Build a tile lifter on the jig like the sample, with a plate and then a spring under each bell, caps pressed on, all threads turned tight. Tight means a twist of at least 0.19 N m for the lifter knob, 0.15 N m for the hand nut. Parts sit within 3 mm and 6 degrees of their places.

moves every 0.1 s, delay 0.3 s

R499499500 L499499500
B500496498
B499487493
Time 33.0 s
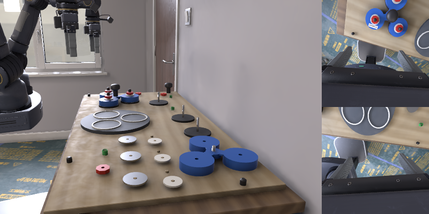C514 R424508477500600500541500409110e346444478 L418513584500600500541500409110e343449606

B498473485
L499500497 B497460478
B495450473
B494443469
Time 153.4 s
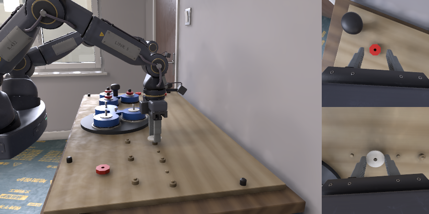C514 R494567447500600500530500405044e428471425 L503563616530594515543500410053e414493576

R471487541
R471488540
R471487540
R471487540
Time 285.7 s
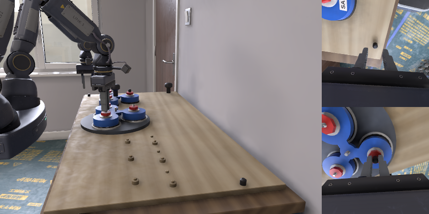C514 R450559482500600500485500401014e401449447 L399564610500600500404500472035e354450578

hold
hold
hold
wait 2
R500495500
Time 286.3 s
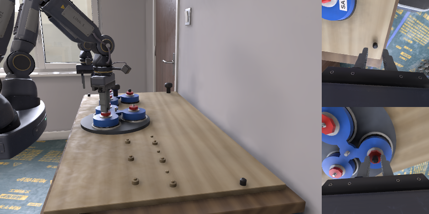C514 R450559482500600500485500401026e401449447 L399564610500600500404500472035e354450578

R500486499
R499484499500500500474
R499491499
hold
hold
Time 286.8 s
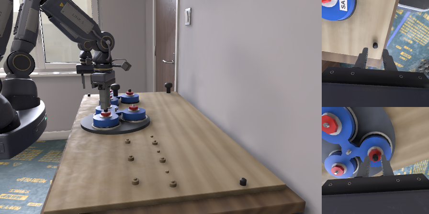C514 R450554482500600500485500401026e399448446 L399564610500600500404500472035e354450578

hold
hold
hold
hold
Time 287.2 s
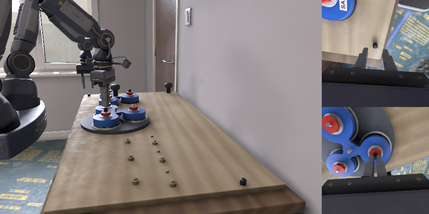C514 R450554482500600500485500401000e399448446 L399564610500600500404500472035e354450578

R499501499
R499505499
R499508499
R499509499
R499511499
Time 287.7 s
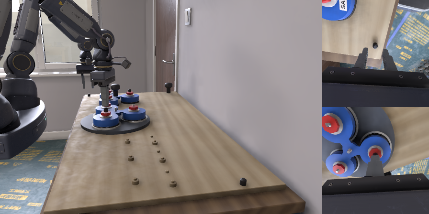C514 R450555482500600500485500401000e400448446 L399564610500600500404500472035e354450578

R499514499
R499516499
hold
hold
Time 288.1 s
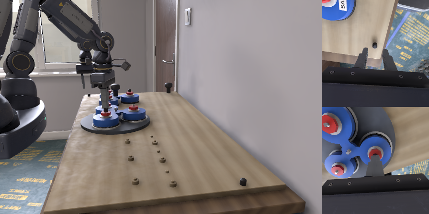C514 R450556482501600500485500401000e400448447 L399564610500600500404500472035e354450578

R500506498 L501506499500494500500
R501495497500500500535 L501513499500488500500
R510483489500500498500 L501516500500487500500
R519475480500500496500 L499517499500489500500
R528483471499500494500 L498515499500493500500
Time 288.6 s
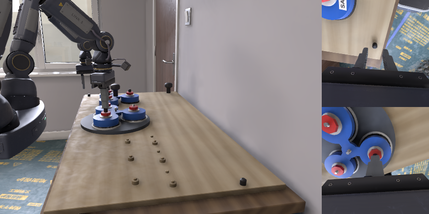C514 R450556482500600500485500401000e400448446 L399566610500600500406500466035e356451579

R536495465499500493500 L499511499500498500465
R540502461499500492500 L500507499
R540503460499500492500 L500504499
R539503461499500491500
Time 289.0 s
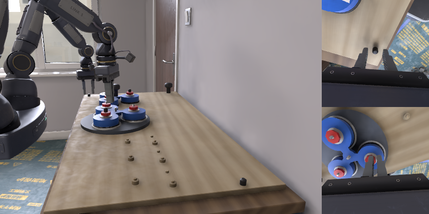C514 R460549473507600499485500401022e399448441 L399573610500600499411500454035e360453582

R538503462499500491500
R539503462498500492500
R539503461498500492500
R538503462499500492500
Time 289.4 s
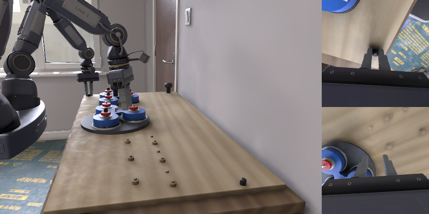C514 R479551454520598498485501401035e404450437 L399575610500600500411500454014e361454583

R539503462499500491500
R539503463499500491500
R539502462499500492500
R539502462499500492500
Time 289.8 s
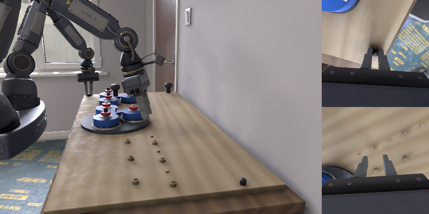C514 R495552440529595496485500401035e412455433 L399575610500600500411500454014e361454583

R539503462498500491500
R539503462498500491500
R539502462499500491500
R538502462499500492500
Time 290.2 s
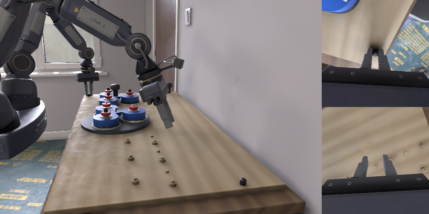C514 R514554422542591494485500401035e420463428 L400575610500600500411500454014e361454583

R538502463499500492500
R539502462499500491500 L499500500
R538502464499500491500
R537504464499500492500
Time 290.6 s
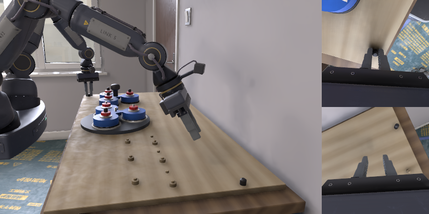C514 R531555405552585492485500401035e429474420 L400575610500600500411500454014e361454583

R533508469499500493500
R522513478499500495500
R511516490500500497500
R504510497500500498500
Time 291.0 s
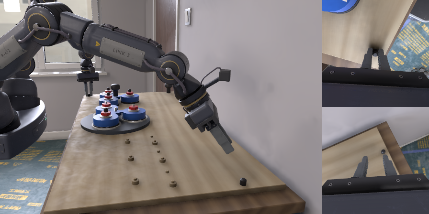C514 R546557391560579491485500401035e437492413 L399575610500600500411500454014e361454583

R500503499
hold
hold
hold
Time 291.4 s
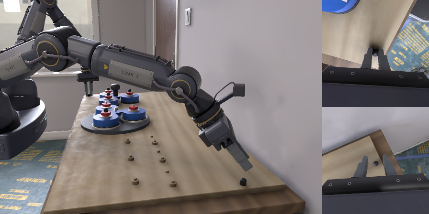C514 R551562387563577491485500401035e439499412 L400575610500600500411500454014e361454583

hold
R499498502 L498500500
L498500501
hold
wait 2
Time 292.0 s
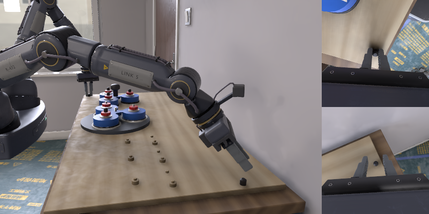C514 R551562387564577491486500401035e439499412 L399575610500600500411500454014e360454583

L500490497
L503480491500499500500
L509477477500498500500
L515480464500497500500
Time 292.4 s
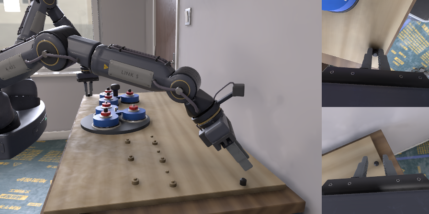C514 R551562387564577491485500401035e439499412 L399574610500600500411500454014e360453582

L520483456500497500500
L522486452500497500500
R499499501 L522487451500497500500
L522487451500497500500
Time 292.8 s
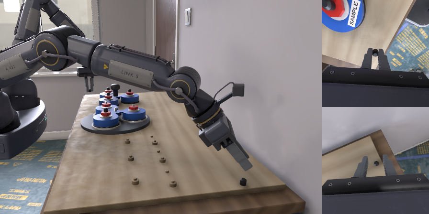C514 R551562387564577491485500401035e439499412 L407564593500600500413500450014e356449576

L521487451499496500500
L521487450499496499500
L521487451499497499500
L522487450500497500500
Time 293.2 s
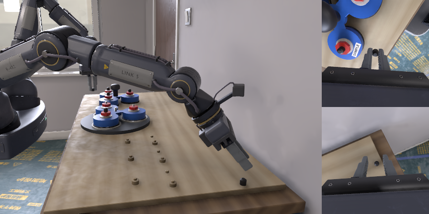C514 R551562387564577491485500401035e439499412 L417559572500600500416500446014e358448572

L522488451500497500500
L522488452499497500500
L522487452499496500500
L521487451499496500500
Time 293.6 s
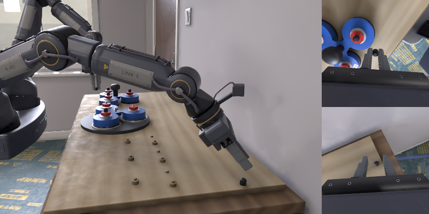C514 R551562387564577491485500401035e439498412 L427553550500600501418500442014e365448568

L521487451500497499500
L521488452500497499500
L521490453500497500500
L519494457499497500500
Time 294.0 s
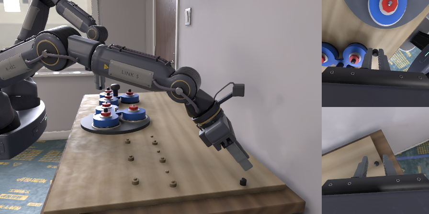C514 R551562387564577491485500401035e439498412 L437548529500600501421500438014e375449561

L513505470
L506515485
L502512495
L500504500500499500500
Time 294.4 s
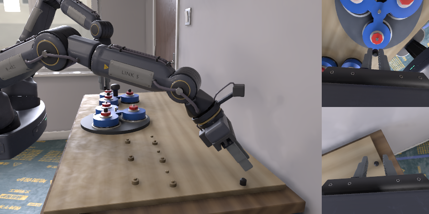C514 R551562387564577491485500401035e439498412 L444547514500600500424500435014e385451552

hold
hold
hold
hold
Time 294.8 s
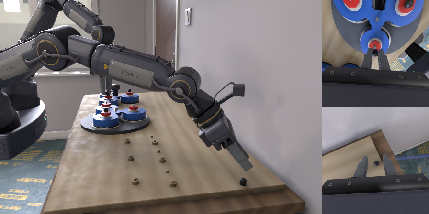C514 R551562387564577491485500401035e439498412 L445550512500600500424500435014e388453550

hold
L499499502
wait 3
L498503501
L497507501
L498510502
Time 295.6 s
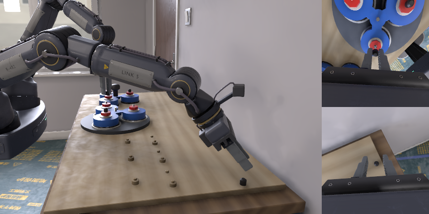C514 R551562387564577491485500401035e439498412 L445550512500600500424500435014e388453550

L498510502
L498509501
L498508500
L499506501
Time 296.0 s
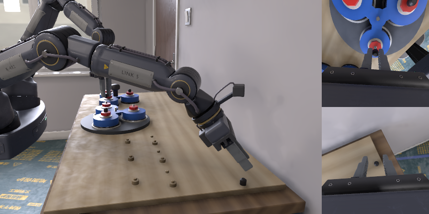C514 R551562387564577491485500401035e439498412 L444554513500600500424500435014e389453550

L499505501
L499505501
L499506501
hold
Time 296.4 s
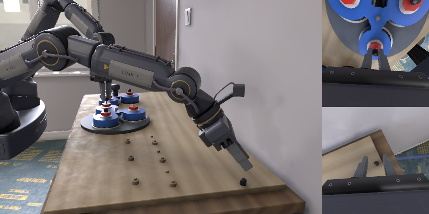C514 R551562387564577491485500401035e439498412 L444557513500600500424500435014e390454550

hold
hold
L499500500500500499512
hold
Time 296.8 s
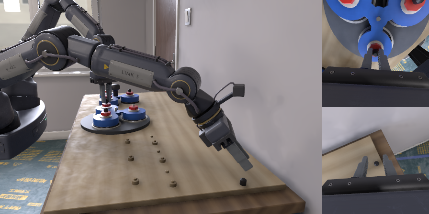C514 R551562387564577491485500401035e439498412 L444559513500600500424500435014e391455549

hold
L498500501
hold
hold
L499497501
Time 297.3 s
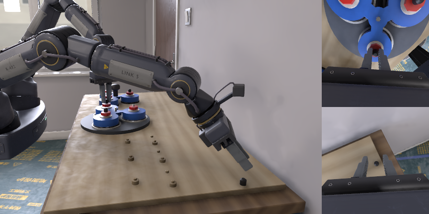C514 R551562387564577491485500401035e439498412 L444559513500600500424500435018e391455549

L499490501
L499483501
L499487501
hold
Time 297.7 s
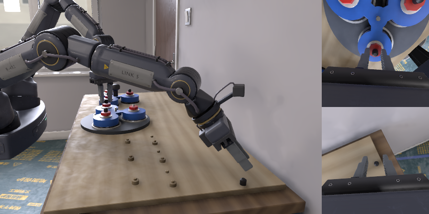C514 R551562387564577491485500401035e439498412 L444558513500600500424500435026e390454549

hold
L499499501500500500474
hold
hold
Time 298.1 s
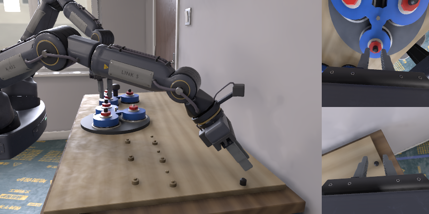C514 R551562387564577491485500401035e439498412 L444554513500600500424500435026e389453550

hold
hold
hold
L498500500
L498504500
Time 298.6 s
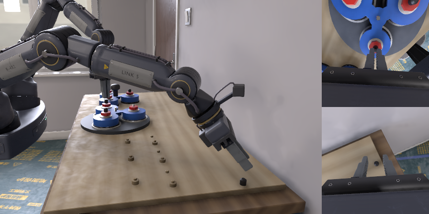C514 R551562387564577491485500401035e439498412 L444554513500600500424500435000e389453550

L499507501
L499509501
L499510501
L499513501e507504494
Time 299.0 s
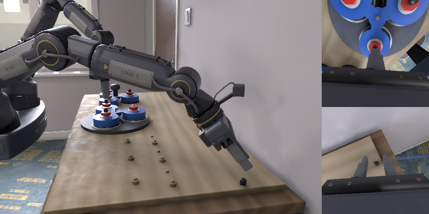C514 R551562387564577491485500401035e439498412 L444556513500600500424500435000e389454550

L499516501
hold
hold
R499506500500505501500 L499506501
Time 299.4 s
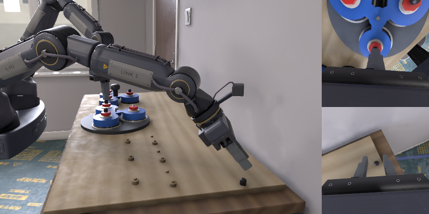C514 R550562387564577491486500401035e439499412 L444556513501600500424501435000e390453549

R499513500500509503500 L500495504499500501540
R499517501501509503500 L506483513498497499540
R497516501501507502500 L512474524497493497540
R496513500500504501500 L518480536496490495540
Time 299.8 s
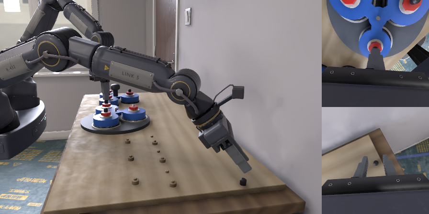C514 R551567387560579486477500403035e441501414 L445555514500600500425500434000e389454549

R498511501500501501465 L523492544495488494540
R499507501 L526499548494486494538
R499504501 L526500547495486494500
L527499549496486493500
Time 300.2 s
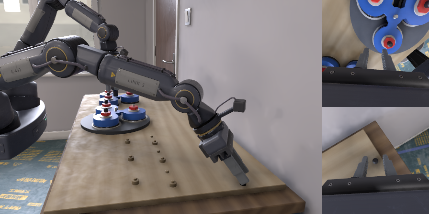C514 R550572387558580484472500404035e443505416 L452548527507600495434500425045e385452557

L527499549496487493500
L526500548496487493500
L526500549497486492500
L526500548497486492500
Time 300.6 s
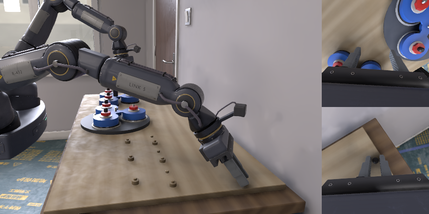C514 R550573387558580484473500404014e443506416 L464548548517598490451500413069e385455565

R498499500 L527499549497487492500
L526500548498487492500
L527499550498486492500
L526499549498486492500
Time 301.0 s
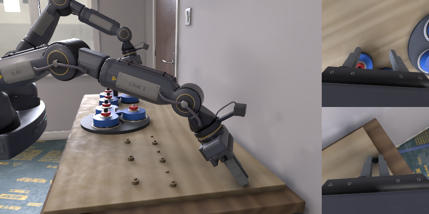C514 R550573387558580484473500404014e443505416 L476548569530595490469500405069e387459572

L526499548499487491500
L526499549500486491500
L526499549500487492500
L527499550500486492500
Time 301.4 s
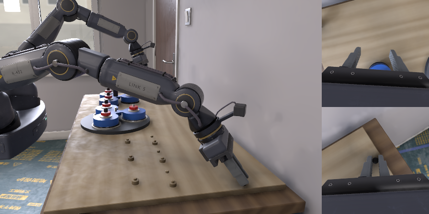C514 R550573387558580484473500404014e443505416 L488548590543590495489500401069e392465578

L525499549501487492500
L526499550501486491500
L525499549501487491500
L524502549502487492500
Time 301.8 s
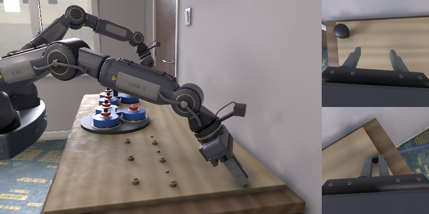C514 R550574387558580484473500404014e443505416 L500548612553585505510500400069e398475582

L522505543502488493500
L515512529502492495500
L507517515501496497500
L502511505
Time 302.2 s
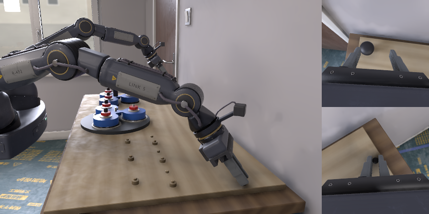C514 R550573387558580484473500404014e443505416 L510549633560578517528499404069e406490586

hold
hold
hold
hold
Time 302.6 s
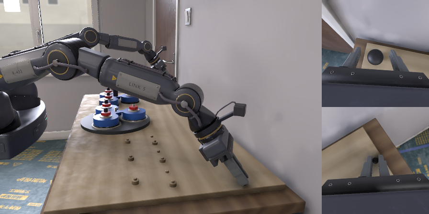C514 R550573387558580484473500404014e443505416 L513554637561577520532499405069e409496587

hold
L498499499
R498499500 L498499498
hold
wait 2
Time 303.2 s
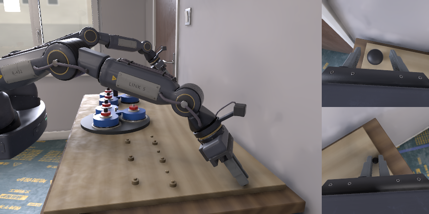C514 R550574387558580484473500404014e443505416 L512554636561577520532500405069e408496587

R497490503
R494481507
R486477519
R478481531500498500500
R473484539
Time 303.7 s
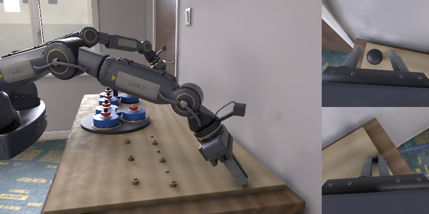C514 R549570388558580484473500404014e442501417 L513554636561577520532500405069e409495587

R471488543500498500500
R471490544500498500500
R470491544500498501500
R470491544500498501500
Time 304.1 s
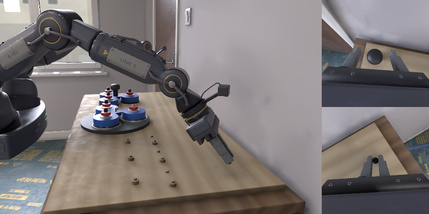C514 R541563402559579485475500403014e435481425 L512554636561577520532500405069e409496587

R471490543500498500500
R470490545500498500500 L499499499
R471490544500498500500
R471490543500498501500
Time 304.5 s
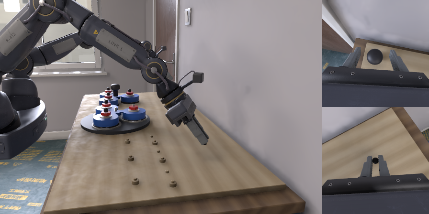C514 R528560421559579487478500403014e427468437 L512554636561577520532500405069e409496587

R470490544500498501500
R471490543500498500500
R472490542500498500500
R471490543500498500500
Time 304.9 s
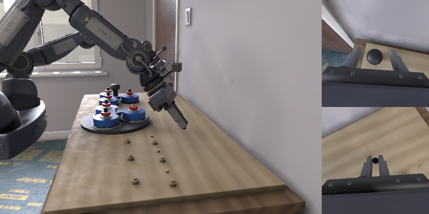C514 R514555443559580489481500402014e417459450 L512554636561577520532499405069e409496587

R471491543500498500500
R471490544500498500500
R471490543500498500500
R470491543500498501500
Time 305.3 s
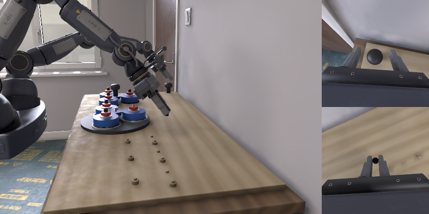C514 R502551462560579490484500401014e405454464 L512554636561577520532499405069e409496587

R471491542500498500500
R471490543500497500500
R471491543
R472494541500498500500
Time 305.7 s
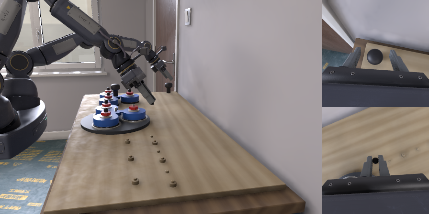C514 R491547478560580492487500401014e392452474 L512554636561577520532499405069e409496587

R475498537500498500500
R483507524
R490514512
R496511504
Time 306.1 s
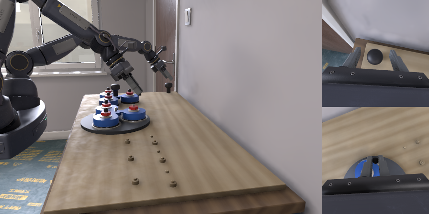C514 R478544497561579494490500400014e380453483 L512554636561577520532499405069e409496587

hold
R499500499
hold
hold
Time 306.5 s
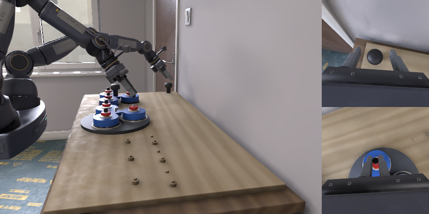C514 R475548502560580494491500400014e379455486 L512554636561577520532499405069e409496587

hold
R500499498
R500499497
hold
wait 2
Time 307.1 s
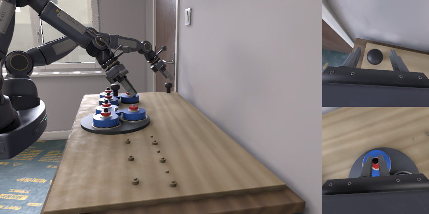C514 R475549502560580494491500400014e379455486 L512554636561577520532499405069e409496587

R499502499
R498505499
R498508499
R498508499
R498508499
